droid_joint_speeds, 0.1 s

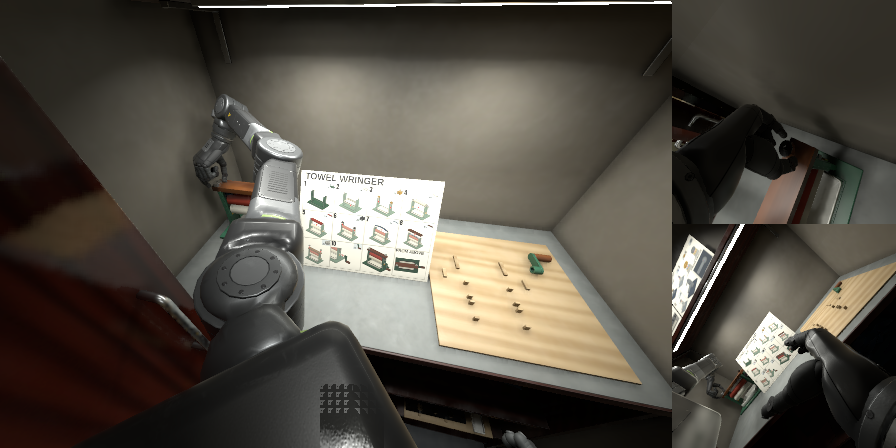R joints -31 13 -2 139 -86 58 -162, 196 -21 182, -28 96 6, 96 27 3, 96, tips 15 -12 123, 21 106 124, 4 106 125, -13 107 122, -28 104 102. L joints 84 67 76 36 -111 -98 86, -32 825 208, 0 0 -100, 97 22 0, 20, tips 15 -22 125, 15 -72 126, 6 -44 74, -10 -40 66, -22 -39 59. Torso joints 387. Base. Head 63 41. Camera 25 79 587, 34 67 -66, 89 -45 0

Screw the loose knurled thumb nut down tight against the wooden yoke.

[0.00, 0.00, 0.00, 0.00, 0.00, 0.00, 0.00, 0.00, 0.000, 0.000, 0.000, 0.000, 0.000, 0.000, 0.000, 0.000, 0.000, 0.000, 0.000, 0.000, 0.000, 0.000, 0.000, 0.00, 0.00, 0.00, 0.00, 0.00, 0.00, 0.00, 0.79, 0.000, 0.000, 0.000, 0.000, 0.000, 0.000, 0.000, 0.000, 0.000, 0.000, 0.000, 0.000, 0.000, 0.000, 0.000, 0.000, 0.000, 0.000, 0.00, 0.00, 0.00]
